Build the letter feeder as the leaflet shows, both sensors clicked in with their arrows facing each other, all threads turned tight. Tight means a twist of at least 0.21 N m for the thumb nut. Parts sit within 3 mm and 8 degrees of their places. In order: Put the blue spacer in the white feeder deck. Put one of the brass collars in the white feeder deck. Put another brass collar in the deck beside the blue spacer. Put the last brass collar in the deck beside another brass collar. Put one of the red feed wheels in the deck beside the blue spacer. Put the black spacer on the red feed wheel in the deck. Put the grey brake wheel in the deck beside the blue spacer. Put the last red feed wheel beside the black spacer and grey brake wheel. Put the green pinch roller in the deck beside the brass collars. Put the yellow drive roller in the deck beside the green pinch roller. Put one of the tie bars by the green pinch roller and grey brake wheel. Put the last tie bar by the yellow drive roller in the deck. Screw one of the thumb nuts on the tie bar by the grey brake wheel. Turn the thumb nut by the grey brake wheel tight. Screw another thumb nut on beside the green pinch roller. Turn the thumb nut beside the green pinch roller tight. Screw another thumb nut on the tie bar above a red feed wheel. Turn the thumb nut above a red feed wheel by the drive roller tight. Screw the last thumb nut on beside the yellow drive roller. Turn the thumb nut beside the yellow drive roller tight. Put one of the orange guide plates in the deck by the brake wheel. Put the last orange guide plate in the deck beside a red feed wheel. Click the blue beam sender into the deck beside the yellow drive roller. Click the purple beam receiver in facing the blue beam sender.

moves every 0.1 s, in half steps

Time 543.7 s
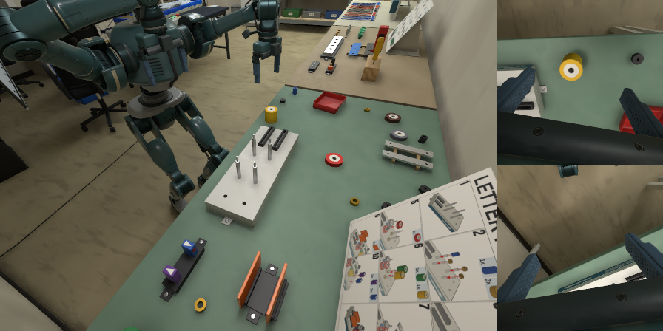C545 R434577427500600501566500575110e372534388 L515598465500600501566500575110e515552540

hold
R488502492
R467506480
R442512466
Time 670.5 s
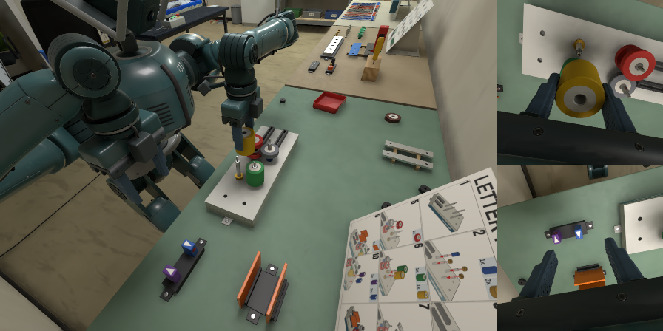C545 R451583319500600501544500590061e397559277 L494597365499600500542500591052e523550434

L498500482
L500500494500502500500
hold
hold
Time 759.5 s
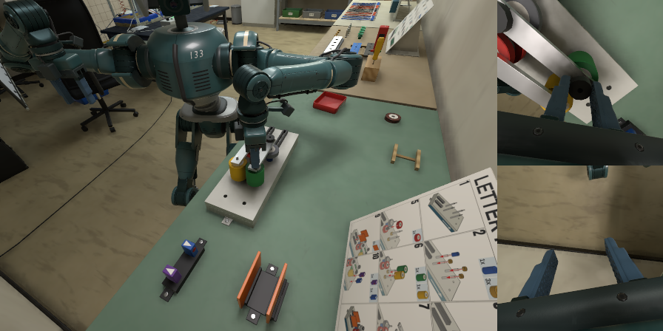C545 R372583404501600501600500491061e314560440 L500611360500600500507500400026e562568402

L500500500500548500500
L500500500500592500500e498496499
L500500500500616500500
L500500500500620500500
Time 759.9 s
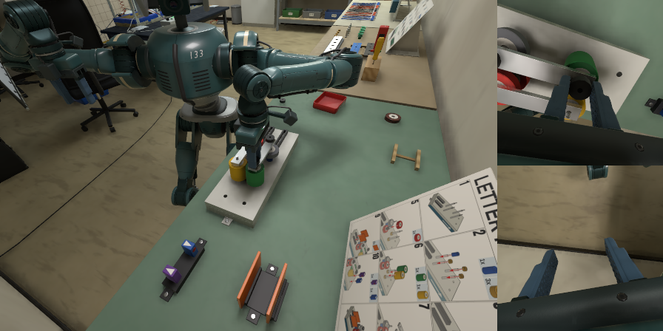C545 R372583404500600501600500491061e314560440 L500611360500600500464501407026e562567402

L500500500500620500500
L500500500500620500500
L500500500500618500500
L500500500500620500500e500500500
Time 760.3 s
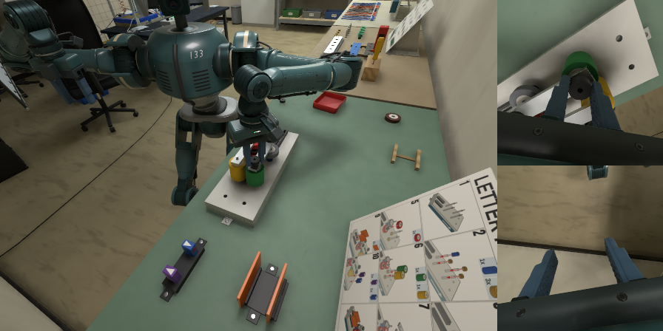C545 R372583404501600501600500491061e314560440 L500611360500600501403500477026e562569402

L500500500500620500500
L500500500500618500500
L500500500501620498500
L500500500500620500500
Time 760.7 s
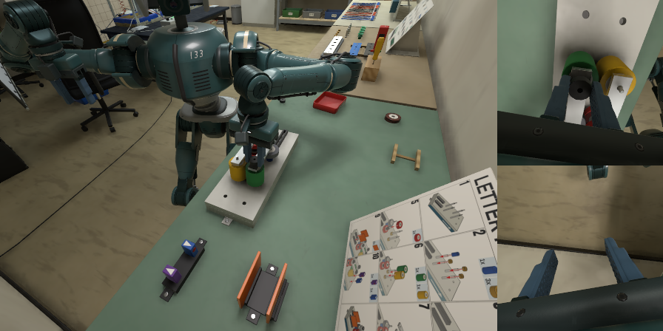C545 R372583404501600501600500491061e314560440 L500611360500600501420499560026e561570401

L500500500500620500500e500500500
L500500500500620500500
L500500500500620500500
L500500500500620500500
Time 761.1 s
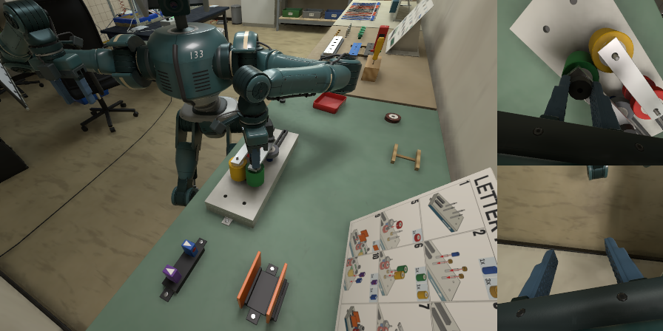C545 R372583404501600501600500491061e314560440 L500611360500600501494499600026e561571401

L500500500500618500500
L500500500500620500500e500500500
L500500500500620500500
L500500500500620500500
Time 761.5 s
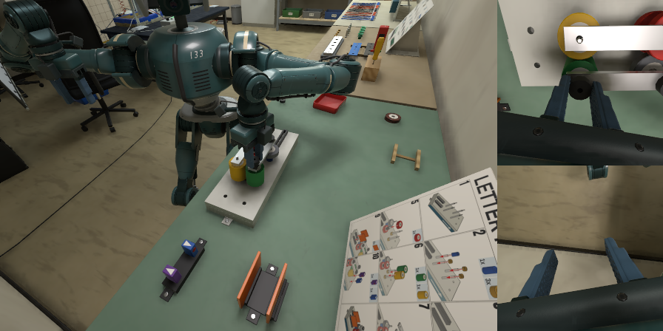C545 R372583404500600501600500491061e314560440 L500611360501600501572499570026e561571401

L500500500500620500500
L500500500500618500500e503498503
L500500500500620500500
L500500500500620500500
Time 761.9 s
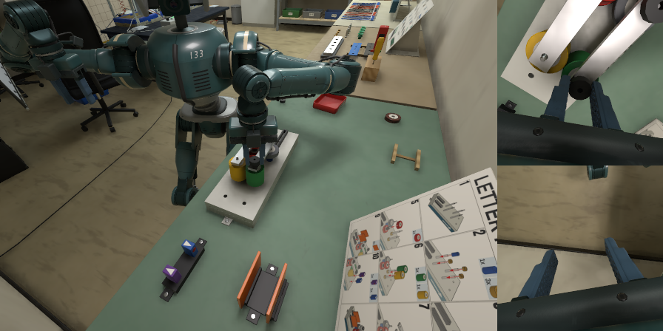C545 R372583404501600501600500491061e314560440 L500611360501600500600499490026e561572401

L500500500500620500500
L501500498500612500500
L501500498500572500500
hold
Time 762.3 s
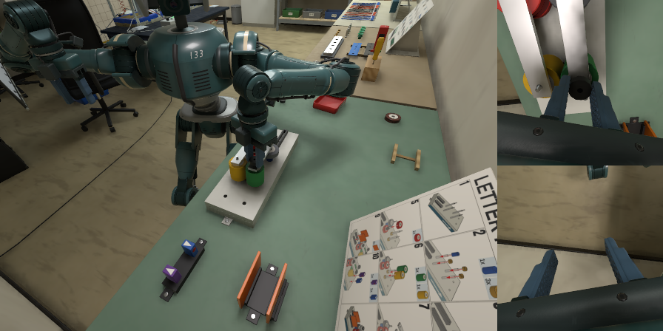C545 R372583404501600501600500491061e314560440 L500611360500600500570500428026e561573401

L500500500500504500500
hold
L500500500500500500510
L500500500500500500508
